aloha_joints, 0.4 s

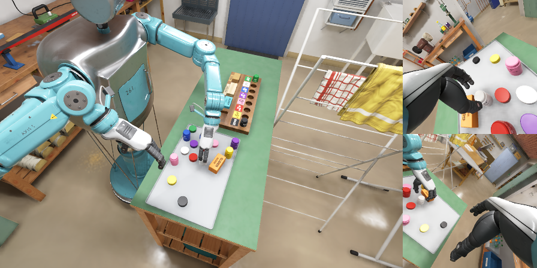R joints 111 89 -71 140 86 -87 51, 368 -330 308, 0 0 -100, 100 0 0, 96, tips 15 -12 123, 21 106 124, 4 106 125. L joints 86 5 -92 73 88 -47 -13, 493 -117 89, 0 0 -100, -20 98 0, 45, tips 15 -17 124, 24 -77 125, 6 -77 125. Torso joints 301. Base. Camera 602 -576 797, -17 60 -78, 95 32 4
[1.499, 0.084, -1.606, 1.278, 1.530, -0.827, -0.222, 0.47, 0.015, -0.017, 0.124, 0.024, -0.077, 0.125, 0.006, -0.077, 0.125, 1.931, 1.555, -1.241, 2.437, 1.501, -1.521, 0.882, 1.00, 0.015, -0.012, 0.123, 0.021, 0.106, 0.124, 0.004, 0.106, 0.125, 0.301, 0.000, 0.000, 0.000]

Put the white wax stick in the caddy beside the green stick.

[1.442, 0.069, -1.624, 1.235, 1.496, -0.787, -0.253, 0.45, 0.015, -0.020, 0.124, 0.024, -0.075, 0.125, 0.006, -0.074, 0.125, 1.931, 1.555, -1.241, 2.437, 1.501, -1.521, 0.882, 1.00, 0.015, -0.012, 0.123, 0.021, 0.106, 0.124, 0.004, 0.106, 0.125, 0.301, 0.000, 0.000, 0.000]
